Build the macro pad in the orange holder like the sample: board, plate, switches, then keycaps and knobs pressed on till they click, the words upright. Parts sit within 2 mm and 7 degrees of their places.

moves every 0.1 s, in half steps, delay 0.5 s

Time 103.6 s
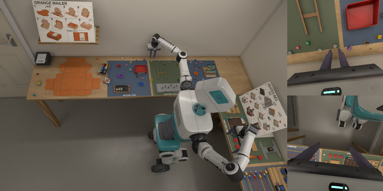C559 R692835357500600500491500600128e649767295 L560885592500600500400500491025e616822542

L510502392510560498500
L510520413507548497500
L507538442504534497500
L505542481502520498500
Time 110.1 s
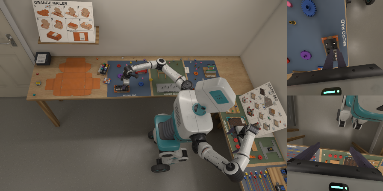C559 R692835357500600500491500600128e649767295 L492886495486599499508500400014e570830524

L502522500500498500500
L500514500
L500510500
hold
L500502500
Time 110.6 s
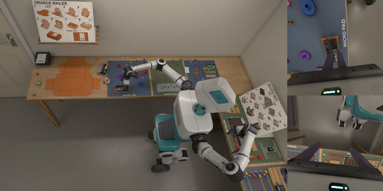C559 R692835357500600500491500600128e649767295 L492889495486599499509500400014e570831525

hold
hold
L500502500500500500510
L500502500500500500507
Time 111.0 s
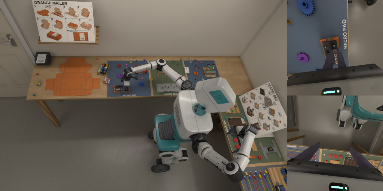C559 R692835357500600500491500600128e649767295 L492892494486599499510500400014e570832525

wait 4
L500496500
L500484500
L500466502500500500504
L505448503500502500500
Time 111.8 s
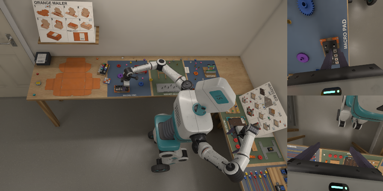C559 R692835357500600500491500600128e649767295 L492892494486599499509500400021e570832525

L513452516500508500500
L529472535502516498500
L550490558502524498500
L565498577499534496500
L578502589499540496500
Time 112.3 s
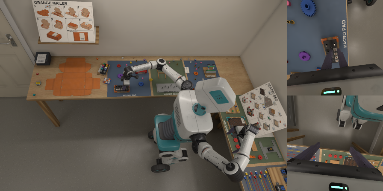C559 R692835357500600500491500600128e649767295 L492885495486599499509500400021e570830525

L581502593499540496500
L583500592499540496500
L583500592497542494500
L581500593497542494500
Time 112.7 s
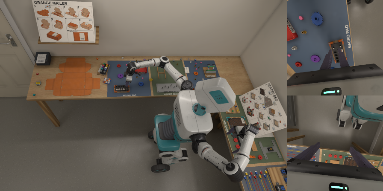C559 R692835357500600500491500600128e649767295 L503882507488599502490500400025e580828532

L581502593499542496500
L583502592499540496500
L583500592497540496500
L581500593497542496500
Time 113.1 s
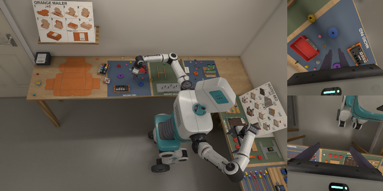C559 R692835357500600500491500600128e649767295 L521882527491600504460500408025e600825540

L581500593497542496500
L581500593497542496500
L581500593497540496500
L580500591497540496500
